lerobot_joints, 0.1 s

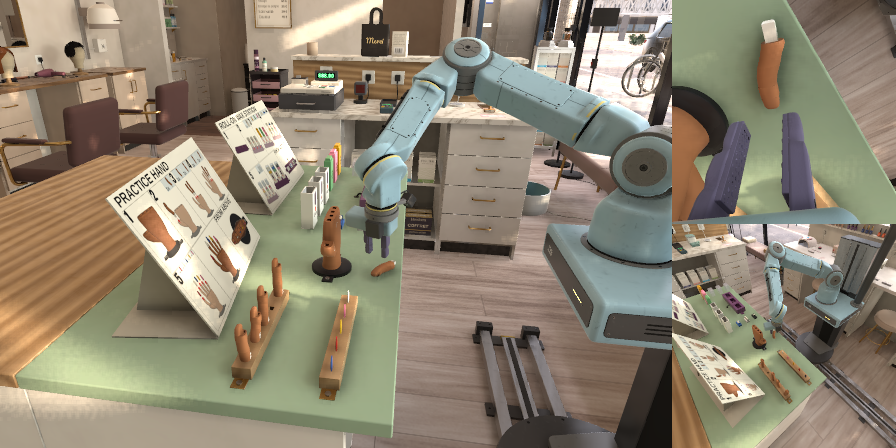R joints 37 67 61 110 -99 78 -26, 535 -4 70, -5 -16 -99, -93 38 -1, 27. Torso joints 561. Base. Camera 495 876 514, 14 -91 -40, -99 -16 0
{"j1.pos": 36.7, "j2.pos": 67.5, "j3.pos": 61.0, "j4.pos": 109.8, "j5.pos": -99.0, "j6.pos": 78.0, "j7.pos": -26.2, "grip.pos": 37, "t1.pos": 560.5, "forward.pos": 0.0, "left.pos": 0.0, "turn_left.pos": 0.0}

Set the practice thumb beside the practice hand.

{"j1.pos": 38.6, "j2.pos": 69.1, "j3.pos": 61.1, "j4.pos": 110.4, "j5.pos": -99.6, "j6.pos": 75.3, "j7.pos": -23.7, "grip.pos": 37, "t1.pos": 560.5, "forward.pos": 0.0, "left.pos": 0.2, "turn_left.pos": 0.0}
